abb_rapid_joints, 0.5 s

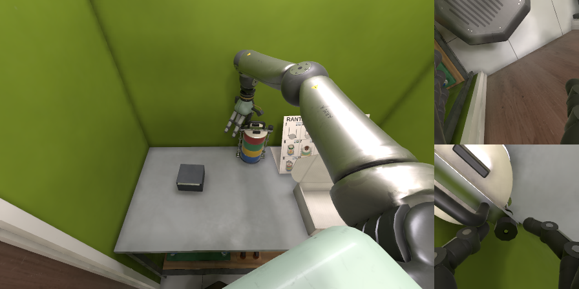R joints 96 27 -122 36 -76 27 -10, 678 -417 1052, 0 0 -100, -34 94 0, 36, tips 0 -28 145, 23 91 138, 0 26 146, -23 93 137. L joints -42 5 -9 127 0 -97 -45, 163 196 815, -22 0 -98, -56 82 12, 126, tips 0 76 145, 23 -74 147, 0 -74 147, -23 -74 147. Torso joints 870. Base. Head -24 46. Camera 127 -34 1598, 63 -28 -72, -41 -91 0
T_ROB_R: MoveAbsJ [95.9,27.4,-122.2,35.6,-76.2,26.9,-9.8], vmax, fine, tool0;
T_ROB_R: g_MoveTo 35.9;
T_ROB_R: Set_thumb [0.0,-28.1,144.6];
T_ROB_R: Set_index [23.0,91.2,137.9];
T_ROB_R: Set_middle [0.0,25.6,146.3];
T_ROB_R: Set_ring [-23.0,93.5,136.9];
T_ROB_L: MoveAbsJ [-41.8,4.6,-8.6,126.8,0.0,-97.0,-45.3], vmax, fine, tool0;
T_ROB_L: g_MoveTo 126.1;
T_ROB_L: Set_thumb [0.0,75.7,144.9];
T_ROB_L: Set_index [23.0,-74.0,146.5];
T_ROB_L: Set_middle [0.0,-74.0,146.6];
T_ROB_L: Set_ring [-23.0,-74.0,146.6];
Set_torso [870.4];
Set_base [0.0,0.0,0.0];
Set_head [-24.2,45.8];

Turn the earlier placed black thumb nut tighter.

T_ROB_R: MoveAbsJ [97.3,26.1,-129.2,36.3,-72.3,32.6,-29.1], vmax, fine, tool0;
T_ROB_R: g_MoveTo 27.6;
T_ROB_R: Set_thumb [0.0,-24.0,144.5];
T_ROB_R: Set_index [23.0,102.3,129.4];
T_ROB_R: Set_middle [0.0,19.8,145.7];
T_ROB_R: Set_ring [-23.0,101.4,130.2];
T_ROB_L: MoveAbsJ [-41.8,4.7,-8.7,126.8,0.0,-97.0,-45.2], vmax, fine, tool0;
Set_base [0.2,0.0,0.0];
Set_head [-24.1,45.8];
